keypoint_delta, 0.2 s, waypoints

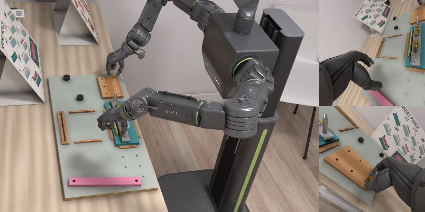R -37 1151 1629, 0 100 0, -97 0 -26, 11, tips 13 23 104, 13 56 105, 6 37 62, -8 34 55, -18 33 50. L -12 1035 1145, -1 100 0, 91 1 -42, 54, tips 13 -6 104, 20 -73 105, 5 -73 105, -9 -34 55, -18 -33 50. Base. Camera 1208, 8 62 78, 99 -14 0

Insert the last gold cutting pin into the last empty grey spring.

R500508500504499500496499498t500499501i500500500m500500500r500500499l500500500 L500500500483500508518500492t499491500i500512500m500512500l500500499 B500500500
